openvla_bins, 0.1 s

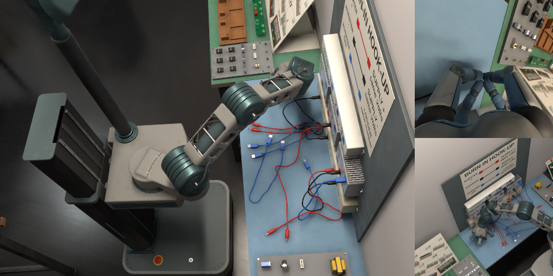R 289 -220 1584, -1 -1 100, 44 -90 -1, 6, tips 0 -15 154, 9 0 152, 0 10 151, -13 0 153. Base. Camera 1377, -16 -47 -87

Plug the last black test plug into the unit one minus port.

126 125 118 133 143 151 0 128 128 128 128 128 128 128 128 128 128 128 128 128 128 128
